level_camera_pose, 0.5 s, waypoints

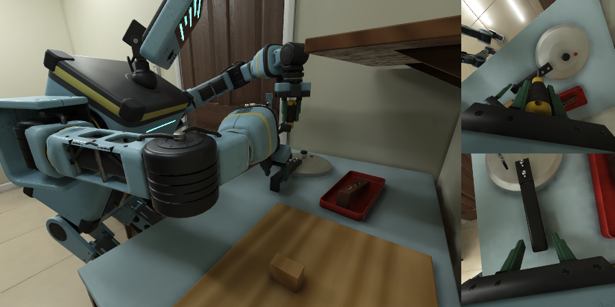R 140 291 610, 29 88 37, 78 0 -62, 54. L 210 133 740, 0 100 -1, 100 0 4, 33. Base. Camera 349, -1 33 94, 100 3 0
R535573402529588537578500438054 L553533435500600499600500504033 B500500500

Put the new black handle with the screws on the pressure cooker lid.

R536577404529588537578500438054 L553533435500600499600500504000
